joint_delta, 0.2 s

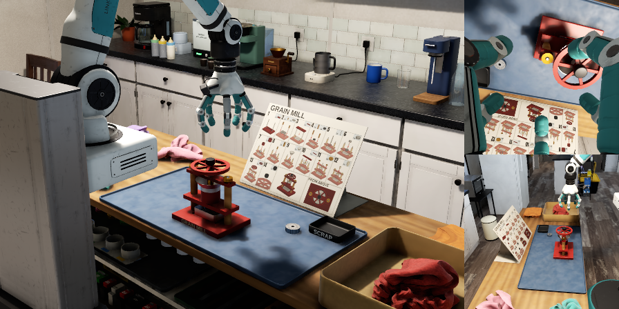R joints 6 11 124 0 46 -50, 475 -45 338, -1 0 -100, 72 70 -1, 95, tips 0 -58 147, 51 -17 147, 32 44 147, -32 44 147, -51 -17 147. Torso joints 880. Base. Camera -710 -1021 804, 73 59 -34, 63 -78 0

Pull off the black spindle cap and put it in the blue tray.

R441548472505477610501t500503500i501499500m501501500r499501500l499500500
